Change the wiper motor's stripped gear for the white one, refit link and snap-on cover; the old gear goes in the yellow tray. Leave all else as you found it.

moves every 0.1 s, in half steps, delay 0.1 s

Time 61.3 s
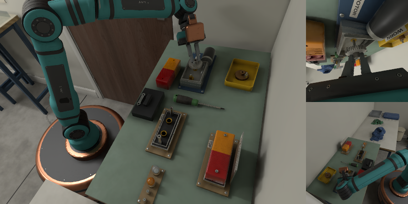C551 R523654420511565425599500514017

R496520497502496500500
R496526497
R496526497
R496524497
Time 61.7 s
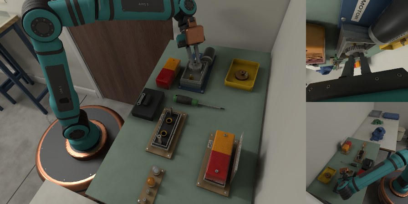C551 R522658420512566426599500516017

R496524497
hold
hold
R496500497
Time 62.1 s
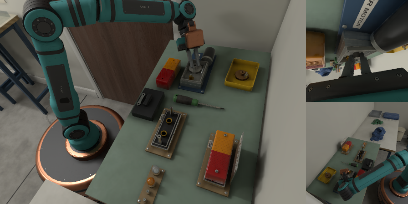C551 R522661420512566426599500516017

hold
hold
R496498497500500500511
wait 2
R498498500
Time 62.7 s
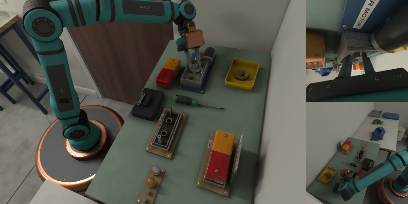C551 R522662420512566426599500516028

R498484500
R498462500
R486442489500494500500
R462434473500482500500
R435444456500470500540
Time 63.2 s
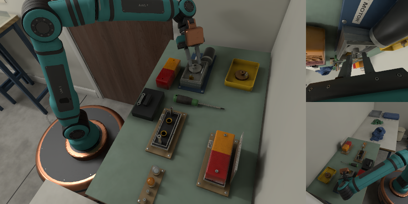C551 R522657420513566426599500517028

R415464444500460500540
R406484439500454500540
R402498438500452500519
R399504439500450500500
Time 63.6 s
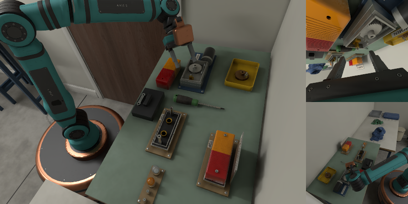C551 R510650412527566430593500536073

R399504438500452500500
R398506440502452501500
R400506441502452501500
R400506440501452498500
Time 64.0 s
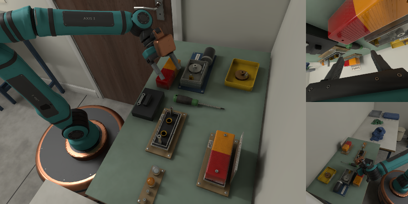C551 R492652401548566442577501564074

R399506442501452499500
R398506443500452500500
R401508445500454500500
R413512452500460500500
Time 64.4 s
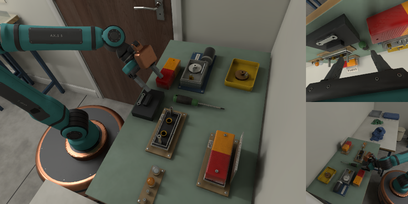C551 R477653392560566456559500581074

R433520464500468500500
R456518478500480500500
R479512490
R492506497500496500500
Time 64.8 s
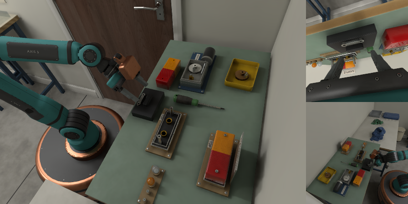C551 R464656385569566469541500591074

hold
hold
R500498500
R500500500
R500516500
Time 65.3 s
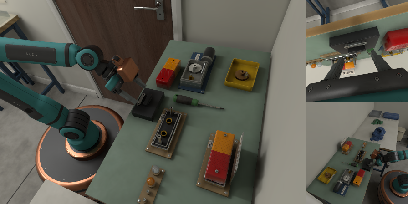C551 R464657385569566470540500592074

R500532500
R500540500
R500536500
R498522501
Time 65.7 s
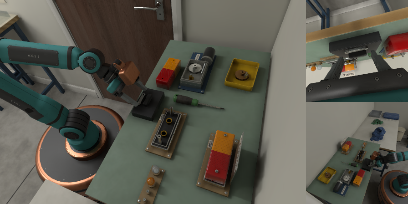C551 R464662385569566470540500592074

hold
hold
hold
R500500500500500500460
R500500500500500500460
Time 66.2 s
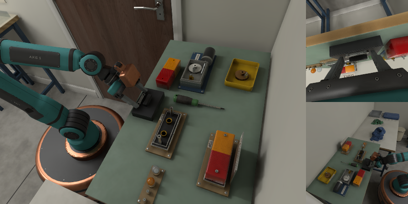C551 R464664385569566470540500592074

R500498500500500500460
R498498501500500500490
R503486501500500500490
R509466505500500500490
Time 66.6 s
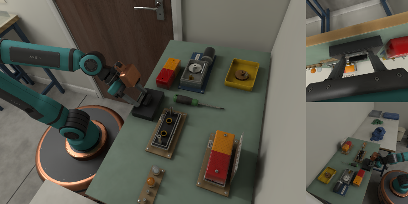C551 R464664385569566470540500592062

R532446514
R564436531
R593442544
R615454554
